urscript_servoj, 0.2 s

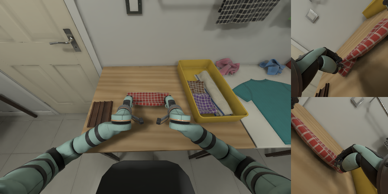R joints 22 30 -42 123 7 -87 83, 472 -119 41, 42 1 -91, 91 2 42, 0, tips 14 37 102, 18 48 105, 4 47 104. L joints 28 27 -49 120 7 -96 92, 472 83 42, 42 1 -91, -91 -1 -42, 0, tips 12 -41 101, 19 -47 104, 4 -48 104. Torso joints 235. Base. Head 0 46. Camera 142 0 551, 59 0 -80, 0 -100 0
servoj([0.3781, 0.5274, -0.7293, 2.1469, 0.1206, -1.5263, 1.4495]) # right
rq_move(255) # right
set_thumb([0.014, 0.037, 0.102]) # right
set_index([0.018, 0.048, 0.105]) # right
set_middle([0.004, 0.047, 0.104]) # right
servoj([0.4809, 0.4658, -0.8468, 2.0952, 0.1268, -1.6784, 1.5970]) # left
rq_move(255) # left
set_thumb([0.012, -0.041, 0.101]) # left
set_index([0.019, -0.047, 0.104]) # left
set_middle([0.004, -0.048, 0.104]) # left
set_torso([0.235])
set_base([0.000, 0.000, 0.0000])
set_head([-0.0010, 0.7989])

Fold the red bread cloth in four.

servoj([0.3609, 0.5280, -0.7366, 2.1498, 0.1128, -1.5228, 1.4518]) # right
set_thumb([0.017, 0.063, 0.087]) # right
set_index([0.016, 0.026, 0.094]) # right
set_middle([0.004, 0.037, 0.099]) # right
servoj([0.4642, 0.4626, -0.8507, 2.0976, 0.1284, -1.6818, 1.5964]) # left
set_thumb([0.017, -0.064, 0.087]) # left
set_index([0.016, -0.029, 0.095]) # left
set_middle([0.004, -0.039, 0.100]) # left
